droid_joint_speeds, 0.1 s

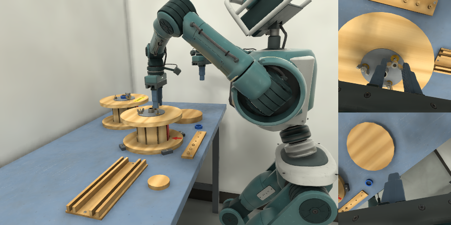R joints 111 84 -86 107 -79 114 -126, 355 -433 219, 0 0 -100, -47 -88 0, 0. L joints 133 2 -128 86 -41 68 57, 451 -8 178, 1 0 -100, 2 100 0, 31. Torso joints 326. Base. Camera 81 904 424, 32 -91 -28, -95 -32 -5

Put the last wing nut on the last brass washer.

[0.00, 0.00, 0.00, 0.00, 0.00, 0.00, 0.00, 1.00, -0.05, -0.02, -0.03, 0.04, -0.04, -0.09, 0.04, 1.00, 0.000, 0.000, 0.000, 0.00]
